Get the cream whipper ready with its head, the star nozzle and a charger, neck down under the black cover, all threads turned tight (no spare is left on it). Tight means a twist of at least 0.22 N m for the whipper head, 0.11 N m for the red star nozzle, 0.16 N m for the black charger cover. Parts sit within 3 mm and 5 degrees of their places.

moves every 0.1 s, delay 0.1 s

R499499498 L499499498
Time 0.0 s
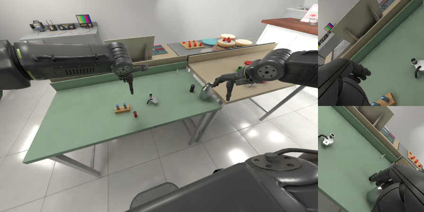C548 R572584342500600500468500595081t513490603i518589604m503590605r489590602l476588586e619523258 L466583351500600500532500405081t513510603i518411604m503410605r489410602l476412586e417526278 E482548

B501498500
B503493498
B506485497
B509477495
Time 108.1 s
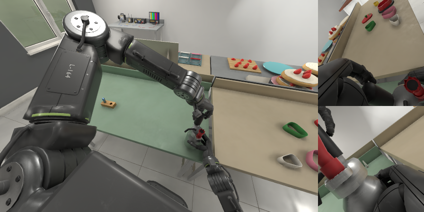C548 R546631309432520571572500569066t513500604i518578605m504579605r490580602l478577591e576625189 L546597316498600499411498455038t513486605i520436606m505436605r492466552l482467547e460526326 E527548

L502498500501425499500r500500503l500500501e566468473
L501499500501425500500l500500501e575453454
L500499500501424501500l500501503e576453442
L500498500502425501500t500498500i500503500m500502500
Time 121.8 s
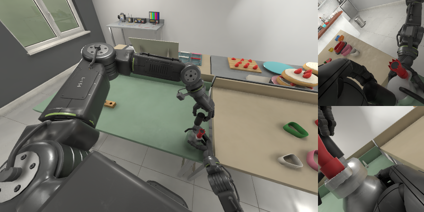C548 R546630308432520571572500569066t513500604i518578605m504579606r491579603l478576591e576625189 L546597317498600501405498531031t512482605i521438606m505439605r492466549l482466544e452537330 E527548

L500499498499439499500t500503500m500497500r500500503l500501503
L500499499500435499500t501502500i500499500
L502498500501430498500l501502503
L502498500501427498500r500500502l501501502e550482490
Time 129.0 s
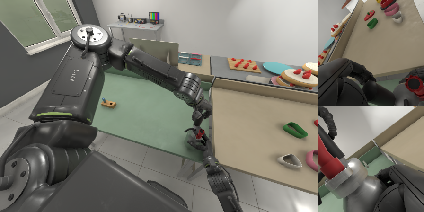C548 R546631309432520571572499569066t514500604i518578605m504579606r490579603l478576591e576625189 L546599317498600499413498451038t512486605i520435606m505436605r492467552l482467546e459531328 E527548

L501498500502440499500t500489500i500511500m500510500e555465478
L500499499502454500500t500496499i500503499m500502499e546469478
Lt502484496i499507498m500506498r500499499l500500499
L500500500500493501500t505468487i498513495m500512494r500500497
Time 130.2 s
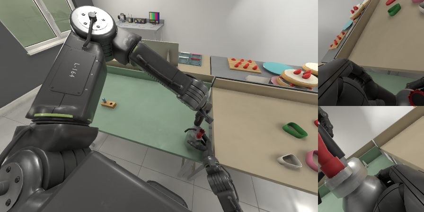C548 R546631309432520571572500569066t514500604i518578605m504579606r490579602l479576591e576625189 L546598317499600500410499457023t516478604i516441605m503444604r492466550l482466545e458524325 E527548

Rt497550487 L501500500499545499500
L502499500499543499500
L501499500500543499500
L501499500500544499500t500459477r500499499l500499499
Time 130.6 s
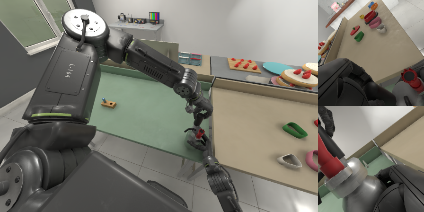C548 R546631309432520571572499569066t514500604i518578605m504579606r490579602l479576591e576625189 L546598317499600500400499508023t515478604i516441605m503444604r492467548l482466544e454530328 E527548

L500499499500545499500
L501499499499545499500t500459477i502526490
L501499499500545500500e522528504
L501499499500539500500t499459477i498524491r499499499
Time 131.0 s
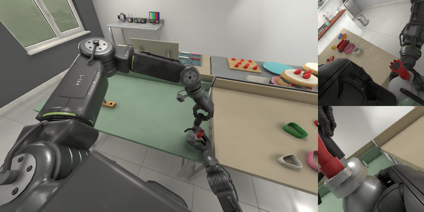C548 R546631309432520571572499569066t514500604i518578605m504579606r490579602l479576591e575625189 L546598317500600500418500557022t515478604i524443605m503444604r492466548l482465543e457544331 E527548

L501499498500526500500i490515494
Lt498461479i490513495
Li493518493r500499500
Li494522492m503523488
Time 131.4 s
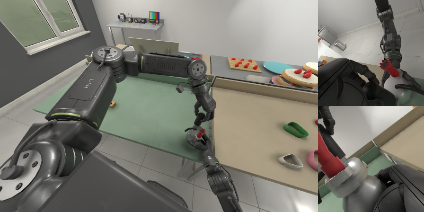C548 R546630309433520571573500569066t514500604i518578605m504579606r490579602l478576591e575625189 L546597317500600499437501578021t515476604i523442605m502442605r491465547l482465543e461546331 E527548

hold
L500500499500500500500t498475490i496513496m504516493
L500500499501496500500t501496499i500501500m503504499
L499500499501491500500t502501500i501498500m502498500
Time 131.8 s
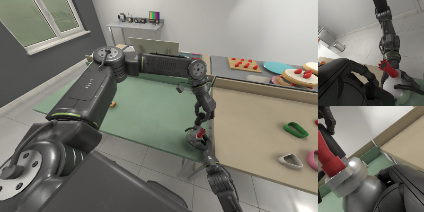C548 R546630309432520571572500569066t514500604i518578605m504579606r490579602l478576591e575625189 L546597317500600499437501578021t514477604i523443605m500443605r491464547l482465543e461546331 E527548

L499500499500486500500t500501500i500497500m501498500
L500500499500480500500t500501499i500497500m501497500
L500500499500474500500i500497500m500497500e486483498
L500499499500470500500t499507500i499494500m501493500r500501502l500500501
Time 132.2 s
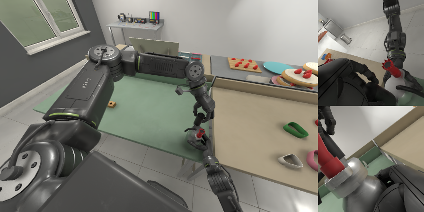C548 R546630309432520571572500569066t514500604i518578605m504579606r490579602l479576591e576625189 L546598317500600500424500565028t515480604i524440605m501440605r492464547l482465543e457543331 E527548

L500499499500467500500t498507500i498496500m502495500r500502503l500501503
L500499499500467500500t498502501i496506500m504505500r500502508l501502507
L500499499500468500500t499500500i497512500m503511500
L500499499500473500500m502511500e503466490
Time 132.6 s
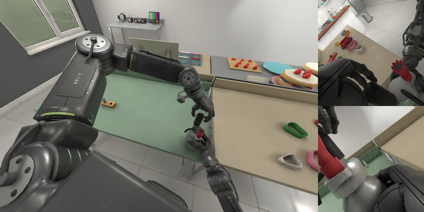C548 R546631309432520571572499569066t513500604i518578605m504579606r490579602l479576591e576625189 L546598317500600500405500531034t513486604i521439605m504439605r492467553l482467548e453534329 E527548

L500499499500482500500t500490499i499502499m501500499l500500501
Lt502475494i498508497m500506496r500499498l500500498
L499500500500498500500t504461484i497515493m499514492r500500497
Lt505460479i497522491m499520490
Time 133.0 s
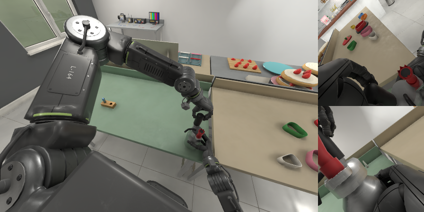C548 R546631309432520570572500570066t514500604i518578605m504579606r490579602l479576591e576625189 L546598317500600500401500511025t513479604i520442605m505442605r492466554l482467549e454528327 E527548

L500500500500502500500t506459478i497525490m499522489r500500498l501499498
L501499500500507500500m500523489r500500498
L501499500500520500500r500500498l501499498
L501500501500532500500t506460477i489517493r500500498l500500498
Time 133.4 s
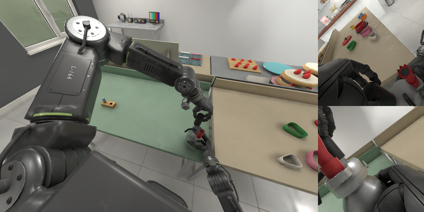C548 R546631309432520571572500569066t514500604i518578605m504579606r490579602l479576591e576625189 L546598317500600500401500516018t513477604i528449604m500444604r492466551l483466547e454531328 E527548

L501500501500540500500
L501500501499542500500t504460478i491518492r500500498l500500498e514534507
L501500500499543499500t502462479i493523489r500499498
L501500499499538499500t498464480i493526488m506521489
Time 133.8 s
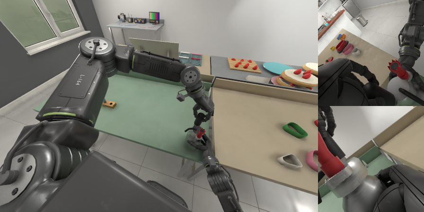C548 R546631309432520571572500569066t514500604i518578605m504579606r490579602l478576591e576625189 L546598317499600500418499557018t520475603i524443605m498446604r492466549l482466544e457543331 E527548

L501500498500526499500t493465481i491526488m505518490r500499499l500499499
L501500498500513500500t489468483i488524489m505516491r500499499
L500500497t486472486i490523492m505514492
Rt496550487i499470497l499499500 Lt483472486i493528489m504513493l500499499
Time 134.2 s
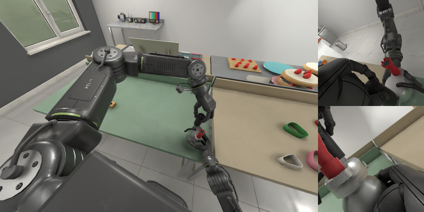C548 R546631308433520571573499569066t514500604i518578605m504579606r491579602l479576591e575625188 L547598317501600500437501577016t528472602i523440605m500448604r492465548l482466543e461546331 E527548

Lt482472485m504513492r499499499
L499501497500500501500t490480492i494518494m502509495r500499500
L498502497500497501500t500494499i493503500m499501500r500500501l500501501
L497503497500492501500t505497499i494497501m499498501r500501501
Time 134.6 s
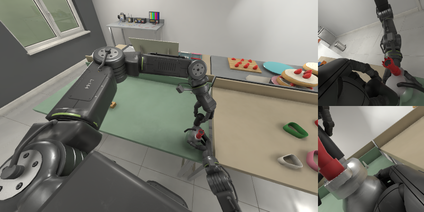C548 R546630309433520571573499569066t513500604i519578605m505579606r491580602l479576591e575625188 L547598317501600500436500577019t524476603i527441605m502449603r492464547l482465542e460546331 E527548

L497503497499486501500t504498499i498497500m499497501r500501500
L498502498499480501500t503498499i499497500m499496501e488489499
Rt498549487 L499501498500475500500t502499499i499497500
L499500498500470500500t496508501i499494500m500490501r500500502l500500501
